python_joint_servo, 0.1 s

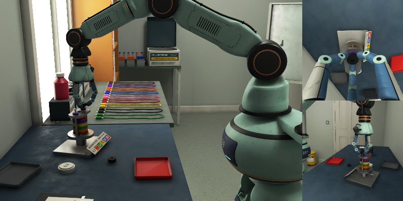R joints 18 52 60 1 63 -152, 618 -207 172, 0 0 -100, -68 73 0, 24, tips 0 -20 146, 18 10 146, -17 10 146. Torso joints 319. Base. Camera 416 1029 516, -5 -96 -26, -100 5 0
arm.servo_j([0.322, 0.911, 1.056, 0.024, 1.105, -2.650])
arm.gripper.move(0.024)
arm.move_thumb(0.000, -0.020, 0.146)
arm.move_index(0.018, 0.010, 0.146)
arm.move_middle(-0.017, 0.010, 0.146)
torso.move(0.319)
base.move(0.000, 0.000, 0.000)

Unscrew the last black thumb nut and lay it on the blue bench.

arm.servo_j([0.321, 0.912, 1.055, 0.023, 1.106, -2.618])
arm.gripper.move(0.028)
arm.move_thumb(0.000, -0.023, 0.146)
arm.move_index(0.020, 0.012, 0.146)
arm.move_middle(-0.020, 0.011, 0.146)
